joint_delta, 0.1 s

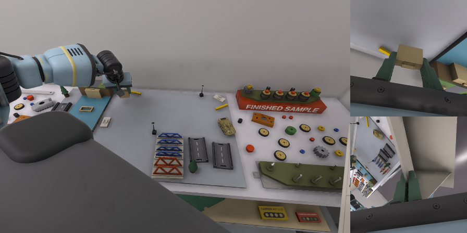R joints 127 62 -83 79 -56 101 -146, 480 -365 1255, 5 51 -86, -7 -86 -51, 3. L joints 100 73 -101 82 -111 59 -120, 520 596 925, 31 26 -91, -66 75 -1, 45. Torso joints 481. Base. Head 33 46. Camera 128 44 1404, 58 38 -72, 54 -84 0

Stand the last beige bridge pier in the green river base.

R500500500499501500500501 L494581507546517477422494
